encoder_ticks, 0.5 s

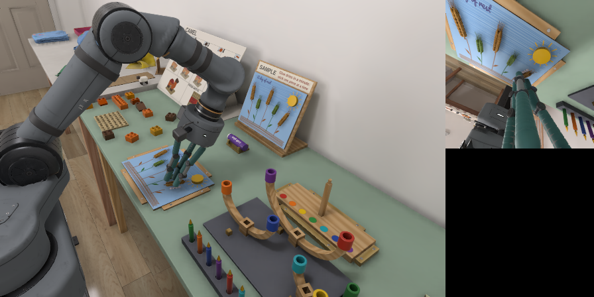R joints -59 67 38 89 -22 95 -108, 421 130 777, -43 17 -89, 83 -31 -46, 16. Torso joints 572. Base. Camera 179 -456 1276, 47 69 -55, 83 -56 1
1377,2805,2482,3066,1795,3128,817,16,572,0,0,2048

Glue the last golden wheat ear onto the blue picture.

1374,2808,2496,3066,1803,3110,826,14,572,0,0,2048
